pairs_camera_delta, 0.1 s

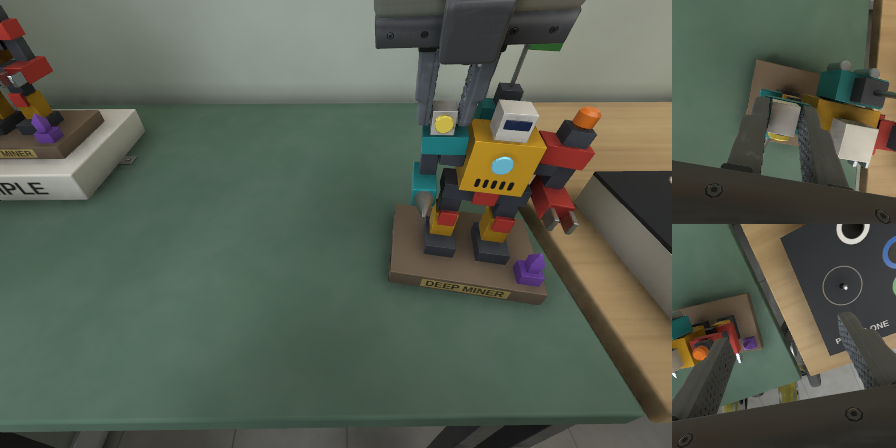R 327 -144 195, -4 53 84, 98 20 -8, 80. L 94 -100 273, 14 42 89, 98 7 -19, 23. Base. Head 8 45. Camera 298, 0 -71 -70

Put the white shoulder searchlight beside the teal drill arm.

R: position x=+0 y=+0 z=+0 | L: position x=-2 y=-11 z=-12 rotation rx=+0.0 ry=+0.0 rz=+0.0 grip=+5 | base forward=+0 left=+0 turn_left=+0.0
